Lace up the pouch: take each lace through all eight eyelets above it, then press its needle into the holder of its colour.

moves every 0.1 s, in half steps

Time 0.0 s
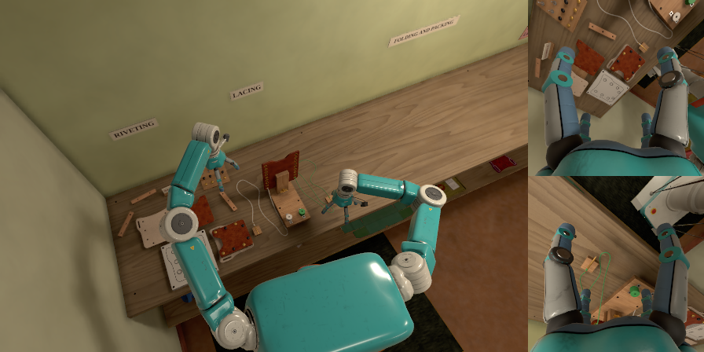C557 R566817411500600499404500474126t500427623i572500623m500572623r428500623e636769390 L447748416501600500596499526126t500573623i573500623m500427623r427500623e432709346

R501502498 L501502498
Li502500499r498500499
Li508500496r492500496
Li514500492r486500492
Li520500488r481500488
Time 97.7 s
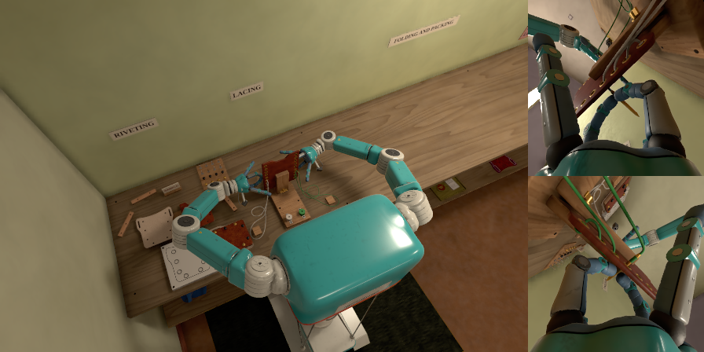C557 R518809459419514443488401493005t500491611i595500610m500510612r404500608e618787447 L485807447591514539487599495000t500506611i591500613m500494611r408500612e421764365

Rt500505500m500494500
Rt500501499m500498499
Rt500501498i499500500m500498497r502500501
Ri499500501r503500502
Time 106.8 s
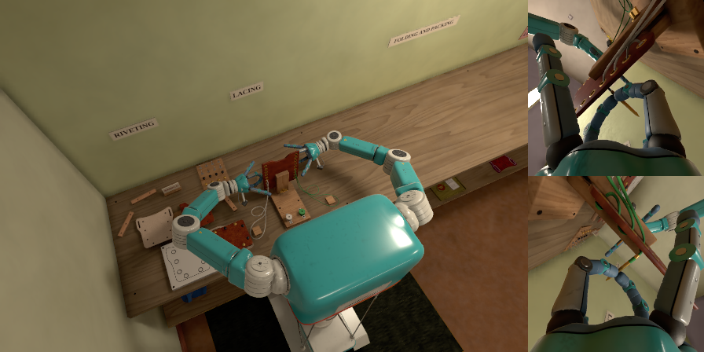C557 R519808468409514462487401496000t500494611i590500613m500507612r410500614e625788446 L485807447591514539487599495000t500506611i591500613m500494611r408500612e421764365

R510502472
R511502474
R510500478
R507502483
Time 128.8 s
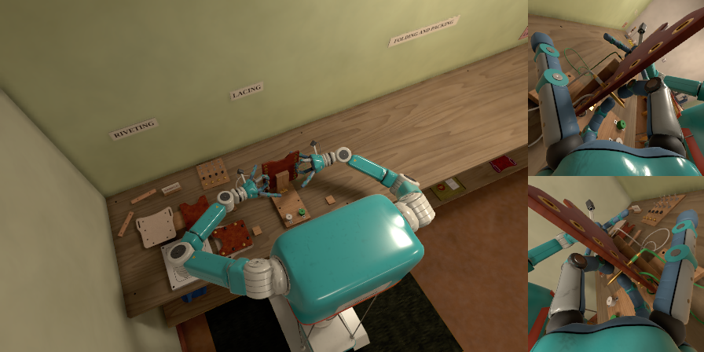C557 R521803452403514479514599502011t500487611i590500614m500512611r409500612e635808428 L491802440582514555512401507012t500513611i592500613m500488612r409500613e417782346

Rr496500497 Lr496500497
Li505500496r497500497
Ri503500497r498500498 Lm500499499
R503502499i503500497 L499502497
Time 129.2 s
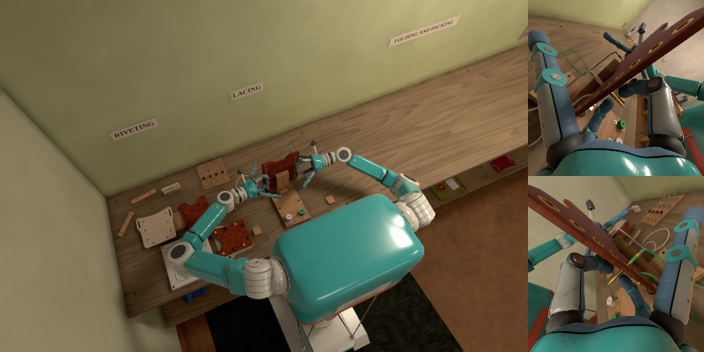C557 R521803452403514479514599502013t500486611i593500611m500513611r405500609e635808428 L491802440582514555512401507013t500514611i593500611m500487612r405500609e417782346

R504504500t500503500m500497500r499500499 L497502497t500497500m500504500
Rt500505500m500495500 Lt500495500m500505500
Rt500505500m500495500 Lt500495500m500505500r499500500
Rt500505500m500495500 Lt500495500m500506500
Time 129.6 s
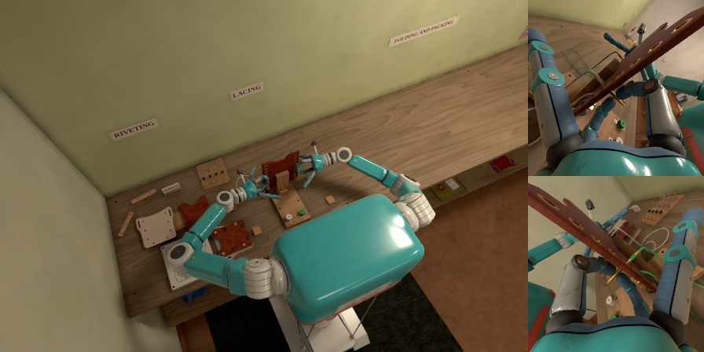C557 R522803452403514479514599502005t500491611i593500611m500509611r404500608e635808428 L491802440582514555512401507005t500509611i596500609m500491611r403500608e417782346

Rt500505500m500495500 Lt500495500m500505500
Rt500505500m500495500 Lt500495500m500505500
Rt500501499m500497498r501500501 Lt500498499m500503498r501500501
Rt500500498i502500499m500497497r503500503 Li499500501m500503497r502500502
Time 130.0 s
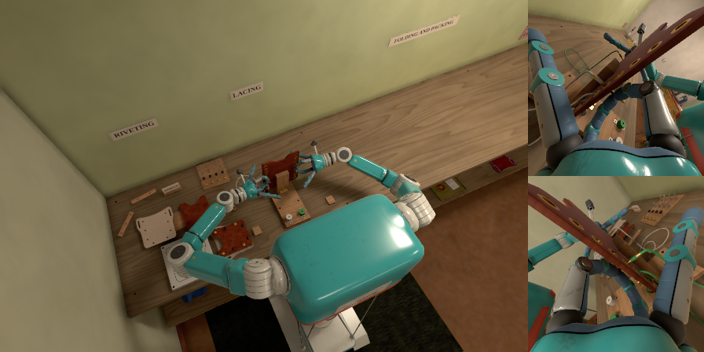C557 R522803452403514479514599502000t500494612i593500611m500507612r404500609e635808428 L491802440582514555512401507000t500506612i596500609m500493612r404500608e417782346

Ri501500499r504500504 L501502498i498500502r503500502
Rt500503499m500496498 Lr503500502
Ri499500501m500497499r501500501 Li498500502r502500502
Ri497500502 Lr503500503
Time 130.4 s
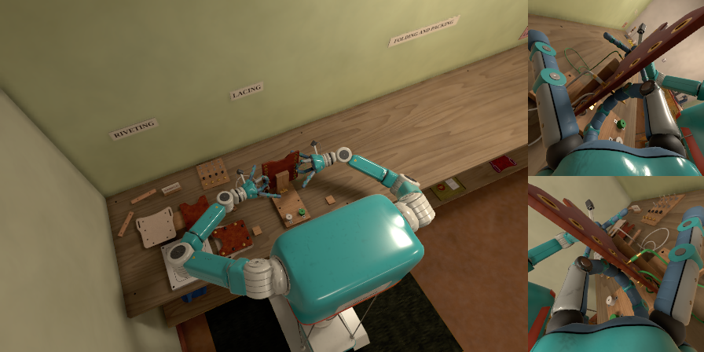C557 R522803452403514479514599502000t500494612i594500611m500507612r407500612e635808428 L491802440582514555512401507000t500506612i594500611m500494612r406500611e417782346

hold
Lr501500501
hold
hold
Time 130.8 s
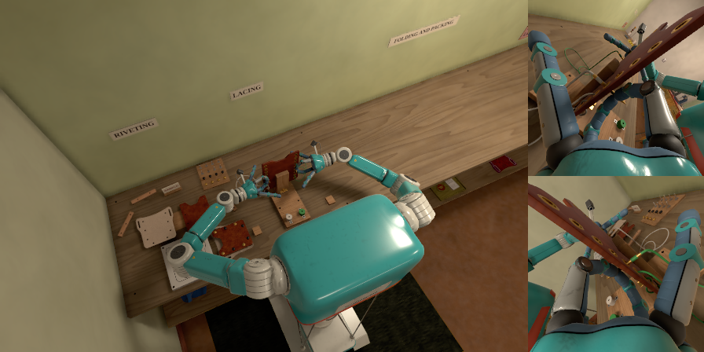C557 R522803452403514479514599502000t500494612i590500613m500507612r407500611e635808428 L491802440582514555512401507000t500506612i593500611m500494612r408500613e417782346

hold
hold
hold
hold
Lm500502498
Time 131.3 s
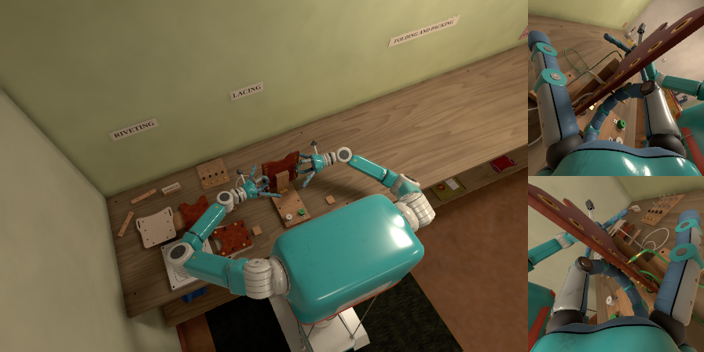C557 R522803452403514479514599502000t500494612i590500613m500507612r407500611e635808428 L491802440582514555512401507000t500506612i593500611m500494612r408500612e417782346

Lt500499499m500501499
Lt500501500m500499500
Lt500502500m500498500
Lt500504500m500497500
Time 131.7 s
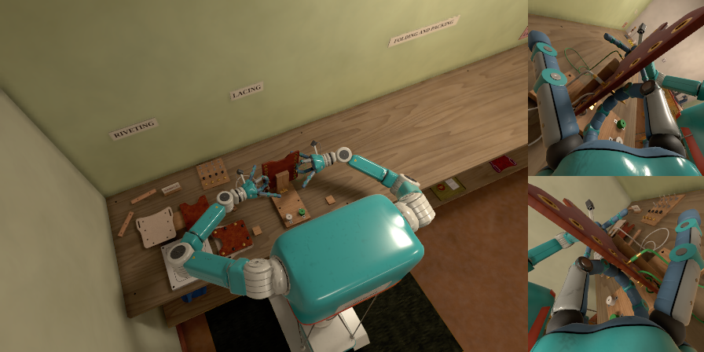C557 R522803452403514479514599502000t500494612i590500613m500507612r407500611e635808428 L491802440582514555512401507001t500507611i593500611m500493612r408500612e417782346

Lt500507500i501500499m500493500r498500498
Li502500498r497500497
Li503500498r497500497
Li503500497m500498500
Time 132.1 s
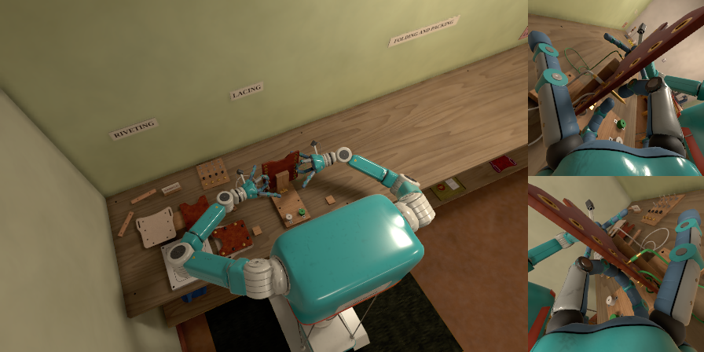C557 R522803452403514479514599502000t500494612i590500613m500507612r407500611e635808428 L491802440582514555512401507012t500513611i593500611m500487611r408500612e417782346

Lr496500496
hold
hold
L504502502
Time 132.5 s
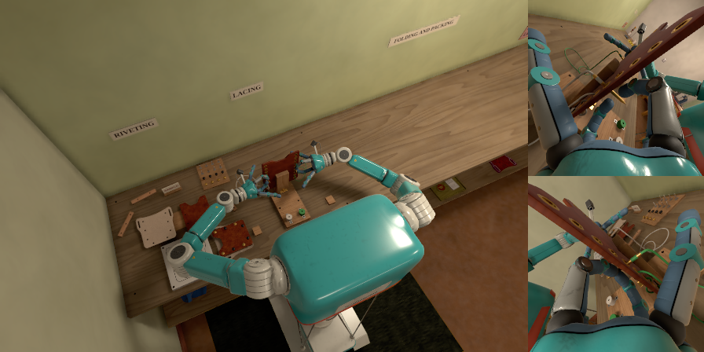C557 R522803452403514479514599502000t500494612i590500613m500507612r407500611e635808428 L491802440582514555512401507014t500514611i596500609m500486611r408500612e417782346

L506502502
L506502501
Ri499500501m500496497r501500500 L504502500
hold
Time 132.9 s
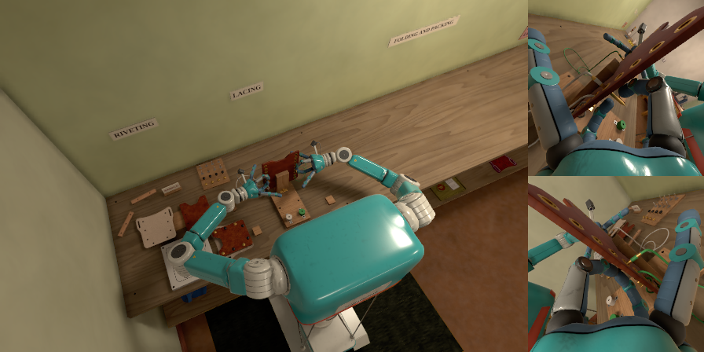C557 R522803452403514479514599502000t500494612i590500613m500507612r407500612e635808428 L492802440582514555512401507014t500514611i596500609m500486611r408500612e417782347

hold
Rr502500502 Lt500495500m500505500
hold
Lt500495500m500505500
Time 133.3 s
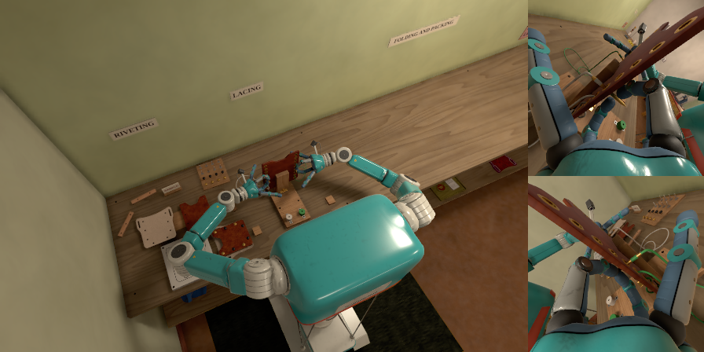C557 R522803452403514479514599502000t500494612i590500614m500507612r409500613e635808428 L492802441582514555512401507008t500511612i596500609m500489612r408500612e417782347

Rr501500500 Lt500495500m500506500
Rr498500499 Lt500495500m500506500
Lm500503500
Rr501500500 Lt500499498i499500501m500503497r496500497
